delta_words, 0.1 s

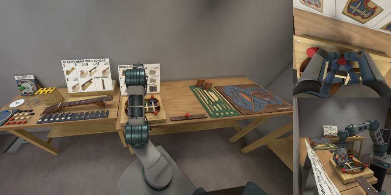R -63 610 678, -1 100 0, 91 1 -42, 23, tips 0 -19 156, 20 0 156, 0 23 157, -22 0 156. Base. Head -37 43. Camera 693, 0 68 73, 100 0 0

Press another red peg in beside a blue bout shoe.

R down 9 tipaway 0 close 15t500519490i471503483m500469482r529500483 B500500500
